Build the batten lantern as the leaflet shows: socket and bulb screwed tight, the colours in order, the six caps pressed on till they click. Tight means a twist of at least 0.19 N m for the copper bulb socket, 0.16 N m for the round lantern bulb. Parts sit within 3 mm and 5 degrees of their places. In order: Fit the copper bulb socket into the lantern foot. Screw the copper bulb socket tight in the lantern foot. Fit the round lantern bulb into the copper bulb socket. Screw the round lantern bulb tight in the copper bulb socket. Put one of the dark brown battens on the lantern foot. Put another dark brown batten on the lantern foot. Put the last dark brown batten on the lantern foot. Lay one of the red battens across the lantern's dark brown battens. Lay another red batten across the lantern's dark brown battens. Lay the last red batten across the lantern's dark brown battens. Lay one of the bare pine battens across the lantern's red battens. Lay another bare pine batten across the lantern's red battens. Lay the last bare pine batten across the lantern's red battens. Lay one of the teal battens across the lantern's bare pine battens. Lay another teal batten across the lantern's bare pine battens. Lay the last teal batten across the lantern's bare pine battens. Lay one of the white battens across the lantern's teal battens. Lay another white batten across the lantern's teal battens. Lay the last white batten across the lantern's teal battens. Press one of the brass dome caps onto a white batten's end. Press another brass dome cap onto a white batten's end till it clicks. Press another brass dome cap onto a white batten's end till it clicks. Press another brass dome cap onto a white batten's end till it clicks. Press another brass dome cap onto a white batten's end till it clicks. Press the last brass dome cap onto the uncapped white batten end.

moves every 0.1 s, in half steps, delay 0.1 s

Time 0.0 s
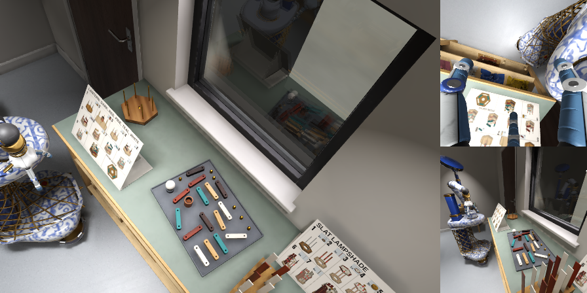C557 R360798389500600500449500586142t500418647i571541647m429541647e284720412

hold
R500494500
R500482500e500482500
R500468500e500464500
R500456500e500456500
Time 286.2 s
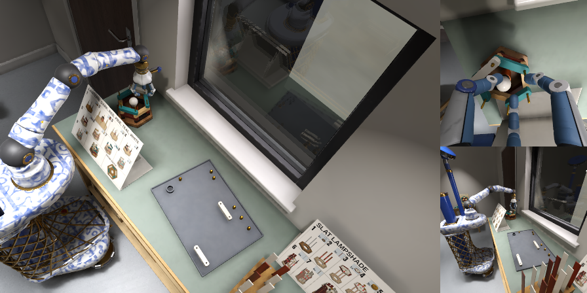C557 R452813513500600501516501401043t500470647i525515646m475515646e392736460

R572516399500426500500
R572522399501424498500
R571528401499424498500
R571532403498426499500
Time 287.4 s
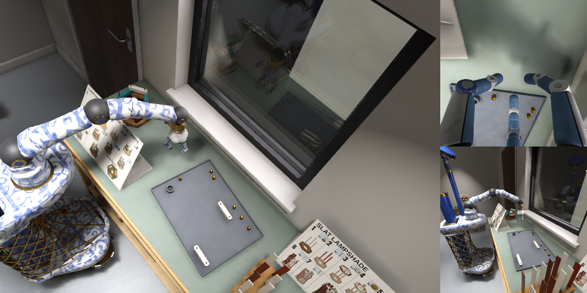C557 R499832448500600500596500530043t500470647i525515646m475515646e425744425

R532540457500466500500
R513534483499486498500
R502518499
hold
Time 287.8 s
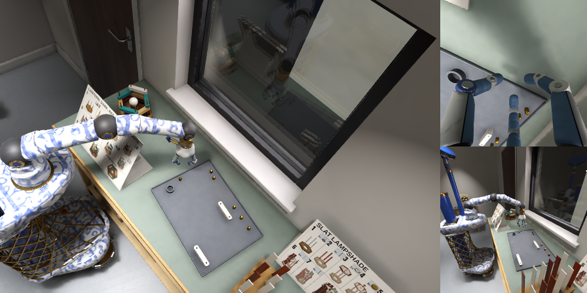C557 R506841437499600500583500555043t500470647i525515646m475515646e431755419

R500500500
hold
hold
B500496500
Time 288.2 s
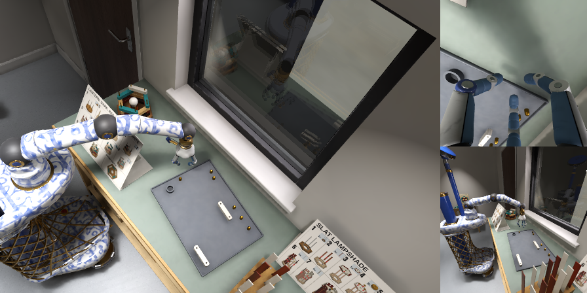C557 R506842437500600500583500555043t500470647i525515646m475515646e430755419

B500489500
B500482500
B499474500
B499467500
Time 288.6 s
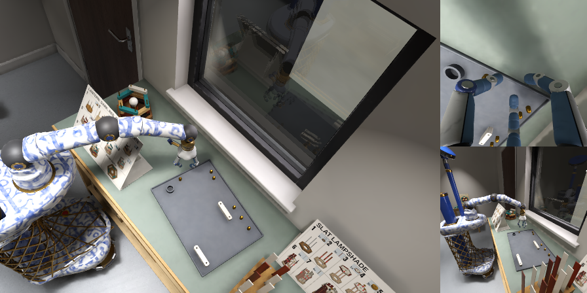C557 R509842434500600500583500555043t500470647i525515646m475515646e434754416

B499462500
B500457500
B500452501
B499449501
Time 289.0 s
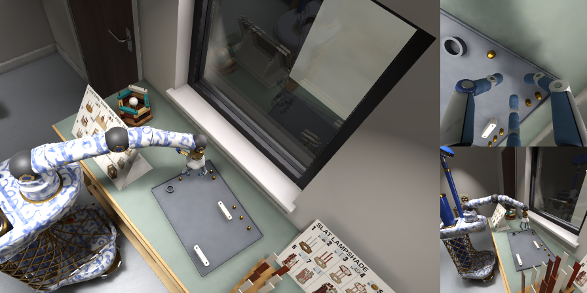C557 R521841422500600500583500555043t500470647i525515646m475515646e445754404

B499447500
B499447500
B499447500
B499449500
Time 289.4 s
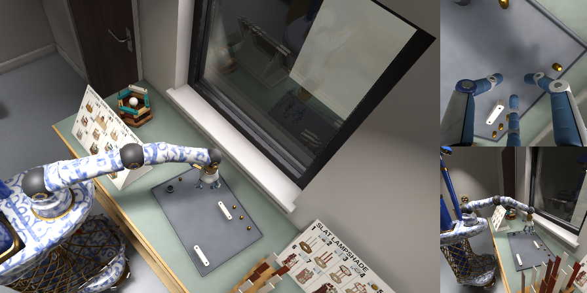C557 R537842405500600500583500555043t500470647i525515646m475515646e461754387

B499452501
B499456500
B499461500
B499467500
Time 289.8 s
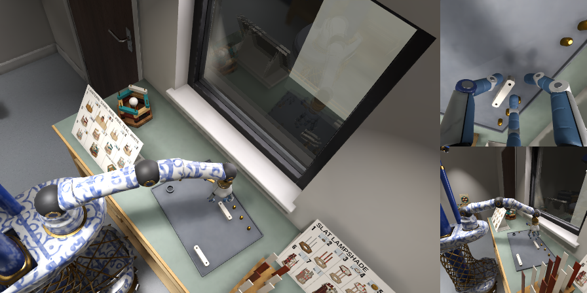C557 R551842390500600500583500555043t500470647i525515646m475515646e475755372

B500474500
B500481500
B500489500
hold
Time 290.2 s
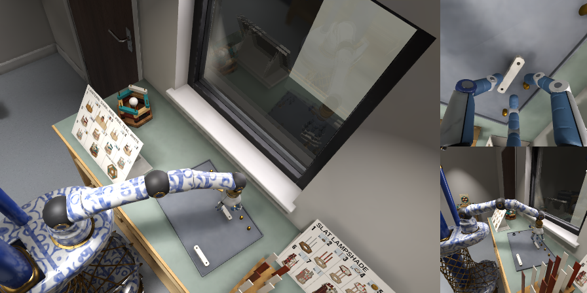C557 R560842381500600500583500555043t500470647i525515646m475515646e484755363

hold
hold
hold
R498516499t500504500i498498500m503498500
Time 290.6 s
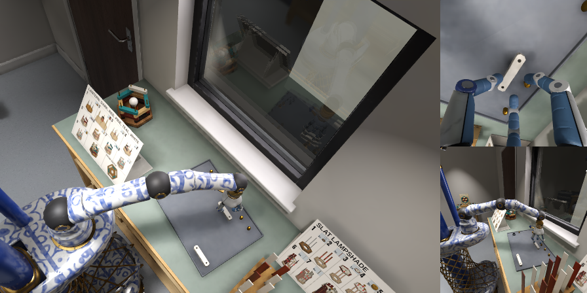C557 R560842381500600500583500555043t500470647i525515646m475515646e484755363

R496532501t500510500i493496500m508495500
R498538501t500502499i498499499m502498499
R500536500t500505498i493496498m507496498
R500526500t500504500i498499500m502498500
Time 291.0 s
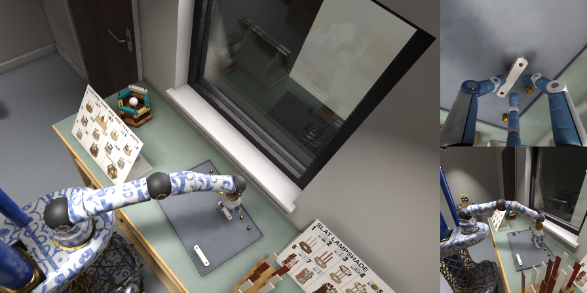C557 R560847381500600500583500555032t500477647i521512646m479512646e485757363

R500512500t500503501i498499501
R500504500t500497500i499499501m497501501
Rt500497500i497498501
Rt500504499i498498499m503498499
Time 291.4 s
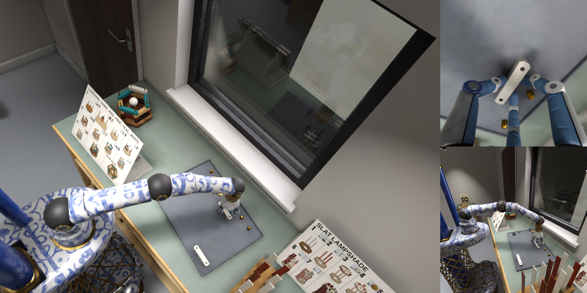C557 R559851381500600500583500555029t500477647i519512646m481512646e485759363

Rt500509498i495497497m508495497
Ri496497497
Rm505496498
Ri498496499m502497499
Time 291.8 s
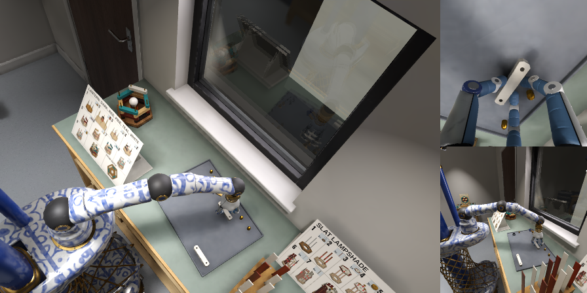C557 R560851381500600500583500555024t500479647i516511645m484511645e485759363

Rt500507498m501497500
hold
hold
hold
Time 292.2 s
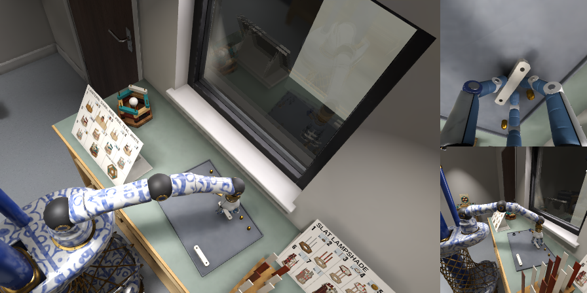C557 R560851381500600500583500555023t500479647i515511645m485511646e485759363

Ri499495498m501496498
hold
R500498500
R500492500t500506497i498497499m503497499
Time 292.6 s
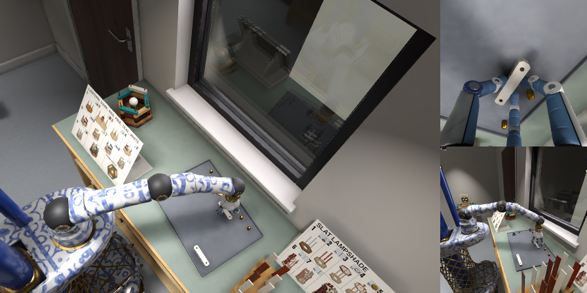C557 R560851381500600500583500555023t500479647i515511645m485511645e485759363

R500482500
R498468501
R489448510500496500500
R477436525500488500500
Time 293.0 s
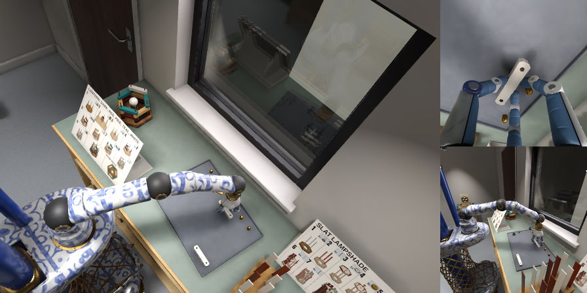C557 R559846381500600500583500556023t500479646i515511645m486511645e485757363

R453444554500474500500t500506498m501496499
R429462581499460502500
R418470590499456502500
R416472592499456502500
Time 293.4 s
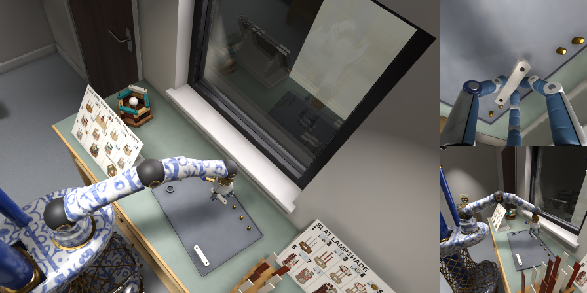C557 R547835395500600500568500573023t500479647i515511645m486511645e478742368

R416474592499456502500
R417474594500454500500
R418472592500454500500
R418472592499456502500
